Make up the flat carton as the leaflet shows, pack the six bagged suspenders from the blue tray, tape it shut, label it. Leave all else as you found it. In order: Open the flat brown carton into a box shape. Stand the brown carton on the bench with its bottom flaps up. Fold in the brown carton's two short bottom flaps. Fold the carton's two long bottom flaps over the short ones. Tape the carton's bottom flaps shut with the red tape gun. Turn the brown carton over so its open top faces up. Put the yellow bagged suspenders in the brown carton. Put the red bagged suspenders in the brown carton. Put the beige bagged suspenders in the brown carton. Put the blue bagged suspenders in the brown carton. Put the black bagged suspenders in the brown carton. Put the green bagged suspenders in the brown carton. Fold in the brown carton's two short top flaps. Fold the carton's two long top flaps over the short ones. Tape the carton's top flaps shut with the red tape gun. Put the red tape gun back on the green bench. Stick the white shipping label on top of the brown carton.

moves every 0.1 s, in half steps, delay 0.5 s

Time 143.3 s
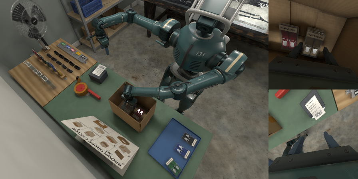C559 R440676442500600500443500582071e490640495 L486735353500600500421500561070e557658341

L504372496499488499500
L525398479500484497500
L548430457501480499500
L576464426500474500500e568458402
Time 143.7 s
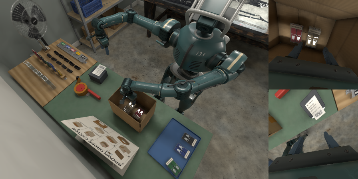C559 R441676442500600500443500582071e490640495 L486713353500600500421500561070e557647335

L595488408500472500500
L605500401501472499500
L605502403501472499500
L603502402501472499500
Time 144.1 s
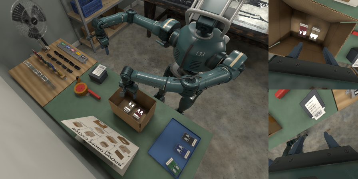C559 R440676442500600500443500582071e490640495 L489688350500600500416500554070e560633331

L602502404500472500500
L603502402499472499500
L602504404500472497500
L602508404501470499500
